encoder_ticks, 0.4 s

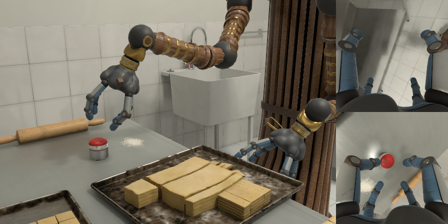R joints -40 59 40 59 -49 -83 81, 928 -7 982, 42 -20 -89, 15 -95 29, 89, tips 0 -55 179, 54 1 178, 0 54 179, -53 0 178. L joints 9 -23 13 128 35 -81 42, 474 277 766, 52 -34 -79, -51 -86 4, 195, tips 0 110 179, 110 0 179, 0 -110 179, -110 0 179. Torso joints 373. Camera 1339 968 1292, -54 -80 -27, -82 57 -2
1595,2718,2509,2720,1491,1109,2967,89,0,-55,179,54,1,178,0,54,179,-53,0,178,2146,1784,2201,3499,2450,1129,2525,195,0,110,179,110,0,179,0,-110,179,-110,0,179,373

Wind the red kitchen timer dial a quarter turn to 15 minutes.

1541,2669,2534,2915,1551,1048,2889,91,0,-56,178,55,1,178,0,55,179,-55,0,178,2146,1785,2200,3498,2449,1129,2526,195,0,110,179,110,0,179,0,-110,179,-110,0,179,373
